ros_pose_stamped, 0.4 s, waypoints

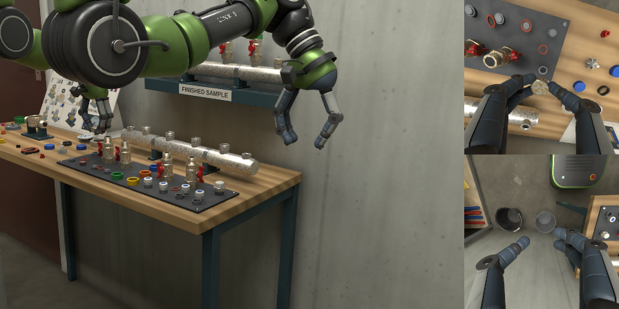R 378 -334 196, 0 0 -100, -8 100 0, 37, tips 0 -28 146, 12 27 147, -12 27 147. L 453 385 86, 0 0 -100, -15 99 0, 18, tips 0 17 144, 12 -17 146, -12 -18 147. Base. Camera -298 -688 375, 77 58 -28, 61 -79 3
right_pose: {position: {x: 0.3781, y: -0.3340, z: 0.1955}, orientation: {x: 0.042, y: -0.999, z: -0.001, w: 0.002}}
right_gripper: {position: 0.0371}
right_thumb: {thumb_x: 0.0000, thumb_y: -0.0276, thumb_z: 0.1456}
right_index: {index_x: 0.0115, index_y: 0.0266, index_z: 0.1466}
right_middle: {middle_x: -0.0115, middle_y: 0.0266, middle_z: 0.1466}
left_pose: {position: {x: 0.4530, y: 0.3851, z: 0.0856}, orientation: {x: -0.073, y: 0.997, z: 0.001, w: 0.001}}
left_gripper: {position: 0.0175}
left_thumb: {thumb_x: 0.0000, thumb_y: 0.0172, thumb_z: 0.1442}
left_index: {index_x: 0.0115, index_y: -0.0171, index_z: 0.1462}
left_middle: {middle_x: -0.0115, middle_y: -0.0177, middle_z: 0.1466}
base: {forward: 0.0000, left: 0.0000, turn_left: 0.000}

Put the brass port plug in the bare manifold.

right_pose: {position: {x: 0.3784, y: -0.3342, z: 0.1954}, orientation: {x: 0.042, y: -0.999, z: -0.002, w: 0.003}}
right_thumb: {thumb_x: 0.0000, thumb_y: -0.0279, thumb_z: 0.1456}
right_index: {index_x: 0.0115, index_y: 0.0262, index_z: 0.1470}
right_middle: {middle_x: -0.0115, middle_y: 0.0262, middle_z: 0.1470}
left_pose: {position: {x: 0.4768, y: 0.3028, z: 0.1225}, orientation: {x: 0.030, y: 1.000, z: 0.002, w: 0.001}}
left_gripper: {position: 0.0026}
left_thumb: {thumb_x: 0.0000, thumb_y: -0.0003, thumb_z: 0.1367}
left_index: {index_x: 0.0115, index_y: -0.0013, index_z: 0.1401}
left_middle: {middle_x: -0.0115, middle_y: 0.0001, middle_z: 0.1396}
base: {forward: -0.0001, left: 0.0000, turn_left: 0.000}
